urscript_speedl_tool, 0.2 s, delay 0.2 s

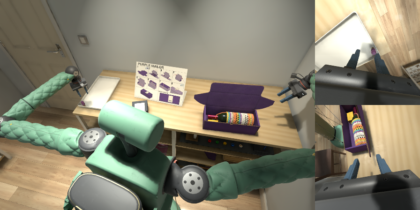R 719 843 788, -57 82 7, 18 3 98, 50. L -643 927 1007, 1 100 0, -84 0 -53, 44. Base. Camera 1902, -5 74 68, 100 7 0

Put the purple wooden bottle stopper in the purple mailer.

speedl(in_tool([-0.002, 0.001, 0.001, 0.00, 0.00, 0.00]), a=5) # right
rq_move(138) # right
speedl(in_tool([-0.020, 0.015, -0.001, 0.00, 0.00, 0.00]), a=5) # left
rq_move(152) # left
set_base([0.000, 0.000, 0.00])
